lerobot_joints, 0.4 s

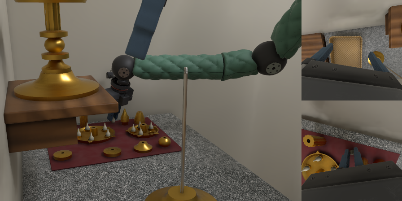R joints 14 31 2 73 15 -76 47, 759 -684 792, 19 -28 -94, -82 -57 0, 14. L joints 51 33 -51 109 42 -102 40, 803 141 1155, 35 5 -93, -19 -97 -13, 110. Torso joints 916. Base. Camera 876 545 1205, -20 -94 -27, -98 21 0
{"right_j1.pos": 14.5, "right_j2.pos": 30.6, "right_j3.pos": 1.8, "right_j4.pos": 72.8, "right_j5.pos": 14.6, "right_j6.pos": -76.1, "right_j7.pos": 47.0, "right_grip.pos": 13, "left_j1.pos": 50.5, "left_j2.pos": 33.4, "left_j3.pos": -51.2, "left_j4.pos": 108.8, "left_j5.pos": 42.1, "left_j6.pos": -102.3, "left_j7.pos": 40.4, "left_grip.pos": 100, "t1.pos": 916.1, "forward.pos": 0.0, "left.pos": 0.0, "turn_left.pos": 0.0}

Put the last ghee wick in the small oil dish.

{"right_j1.pos": 11.1, "right_j2.pos": 31.4, "right_j3.pos": 3.6, "right_j4.pos": 83.8, "right_j5.pos": 15.2, "right_j6.pos": -84.0, "right_j7.pos": 48.9, "right_grip.pos": 12, "left_j1.pos": 50.5, "left_j2.pos": 33.4, "left_j3.pos": -51.2, "left_j4.pos": 108.8, "left_j5.pos": 42.1, "left_j6.pos": -102.3, "left_j7.pos": 40.5, "left_grip.pos": 100, "t1.pos": 916.1, "forward.pos": 0.0, "left.pos": 0.0, "turn_left.pos": 0.0}
